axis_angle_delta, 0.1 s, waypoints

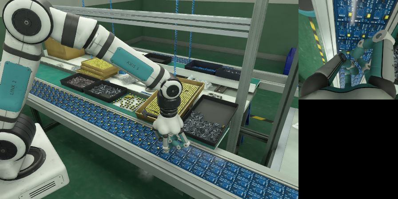R 501 -215 23, 0 0 -100, 82 -58 0, 28, tips 0 28 100, 26 -9 109, 7 10 147, -16 21 108, -12 -4 147. Base. Camera 77 -656 565, 54 69 -49, 78 -62 -2

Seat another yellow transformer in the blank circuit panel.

position: -0.1 -0.1 -1.0; rotation: -0.19 -0.16 0.97 0.7; gripper: 2.8; thumb: 0.0 0.0 0.0; index: 0.0 0.0 0.0; middle: 0.0 0.0 0.0; ring: 0.0 0.0 0.1; little: 0.0 0.0 0.0
base: -0.1 0.0 0.0
